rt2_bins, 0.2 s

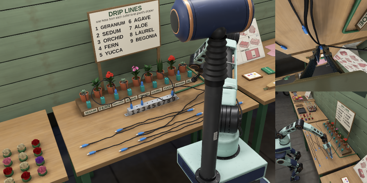R 591 -371 82, 19 -65 -73, 97 22 6, 12. Base. Camera -688 583 984, 81 -28 -52, -37 -93 -8

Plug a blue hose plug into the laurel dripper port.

0 118 140 166 148 115 107 255 128 128 128
